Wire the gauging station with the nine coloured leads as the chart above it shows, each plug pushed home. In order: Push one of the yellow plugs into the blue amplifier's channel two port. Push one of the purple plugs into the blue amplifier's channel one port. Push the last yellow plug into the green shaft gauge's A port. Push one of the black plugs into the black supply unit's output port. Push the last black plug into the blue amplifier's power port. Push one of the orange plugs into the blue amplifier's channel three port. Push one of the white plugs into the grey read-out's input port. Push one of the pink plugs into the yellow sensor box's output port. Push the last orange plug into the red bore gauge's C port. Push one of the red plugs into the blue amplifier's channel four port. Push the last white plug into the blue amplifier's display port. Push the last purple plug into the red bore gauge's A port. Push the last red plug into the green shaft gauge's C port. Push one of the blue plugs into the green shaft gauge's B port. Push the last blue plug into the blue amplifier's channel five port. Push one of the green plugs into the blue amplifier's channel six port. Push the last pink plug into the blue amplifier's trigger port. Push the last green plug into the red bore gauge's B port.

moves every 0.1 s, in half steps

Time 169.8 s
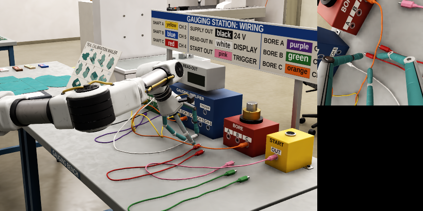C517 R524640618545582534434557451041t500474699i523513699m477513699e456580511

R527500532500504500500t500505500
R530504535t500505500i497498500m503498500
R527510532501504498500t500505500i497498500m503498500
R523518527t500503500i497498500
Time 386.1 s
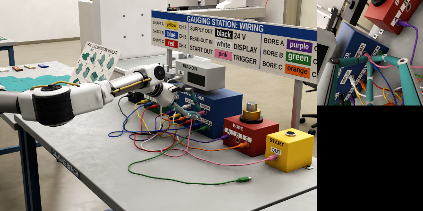C517 R531628649570556545453583470008t500488698i510505698m494503698e425588546

Rt500506498i489494496m511495496
R499496502t500507498i488493496m512494496
R499494502t500508497i486492495m514492494
R501492504
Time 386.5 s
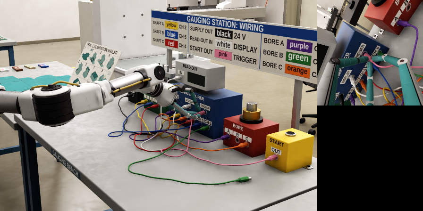C517 R531628649570556545453583470006t500489698i510505698m494503698e425588546

R503490505
R509490511
R518490516
R523490520
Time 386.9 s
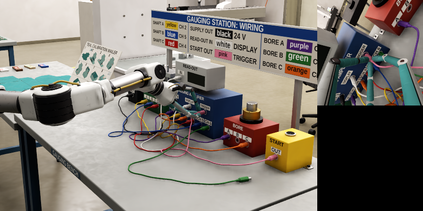C517 R532627649570556545453583470006t500491697i510507698m495504698e426588547

R527490521
R524492523
R522494522
R515496518t500502500
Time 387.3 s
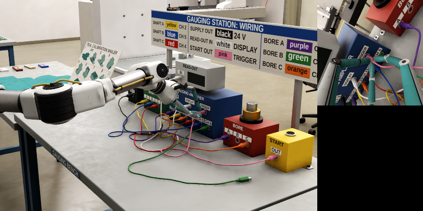C517 R533627650569557544452582469008t500495695i512511699m495509697e427588549

R506498513
R502500507i484486494e497500495
R498500506
hold
